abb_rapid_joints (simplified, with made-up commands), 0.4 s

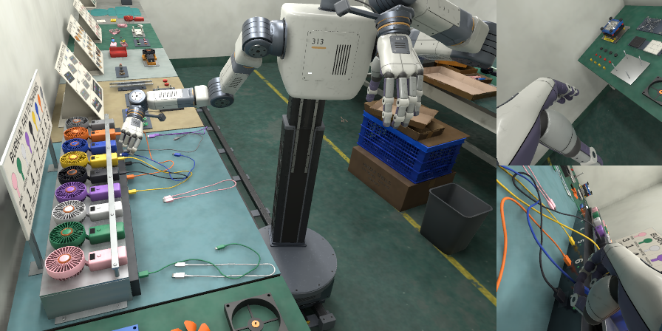R joints -36 17 82 75 99 -79 -118, 85 -674 57, 42 -33 -85, 89 35 31, 0, tips 18 41 106, 19 53 108, 7 44 63, -10 42 56, -22 42 52. L joints 104 12 -74 81 66 -96 64, 607 -16 498, 0 0 -100, -100 0 0, 96, tips 15 12 123, 21 -106 124, 4 -106 125, -13 -107 122, -28 -104 102. Torso joints 793. Base. Camera 1285 -321 791, -84 6 -54, 4 100 5
T_ROB_R: MoveAbsJ [-35.8,16.9,81.7,74.6,98.7,-78.8,-118.0], v10, fine, tool0;
T_ROB_R: g_MoveTo 0.0;
T_ROB_R: Set_thumb [17.9,40.9,106.4];
T_ROB_R: Set_index [19.0,52.5,108.0];
T_ROB_R: Set_middle [6.6,44.4,63.5];
T_ROB_R: Set_ring [-9.9,42.4,56.3];
T_ROB_R: Set_little [-22.1,41.9,51.6];
T_ROB_L: MoveAbsJ [103.6,12.3,-73.9,81.2,65.6,-96.5,64.3], v10, fine, tool0;
T_ROB_L: g_MoveTo 96.0;
T_ROB_L: Set_thumb [15.1,12.0,123.1];
T_ROB_L: Set_index [21.1,-105.7,124.2];
T_ROB_L: Set_middle [4.0,-106.2,125.3];
T_ROB_L: Set_ring [-12.5,-106.9,121.6];
T_ROB_L: Set_little [-28.1,-104.4,102.2];
Set_torso [792.7];
Set_base [0.0,0.0,0.0];

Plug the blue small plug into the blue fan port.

T_ROB_R: MoveAbsJ [-37.3,15.9,82.6,78.8,99.1,-79.2,-114.8], v50, fine, tool0;
T_ROB_R: Set_thumb [18.0,45.7,103.6];
T_ROB_R: Set_index [19.5,48.2,105.2];
T_ROB_R: Set_middle [6.6,44.4,63.6];
T_ROB_R: Set_ring [-10.2,42.7,55.9];
T_ROB_R: Set_little [-21.6,41.6,51.2];
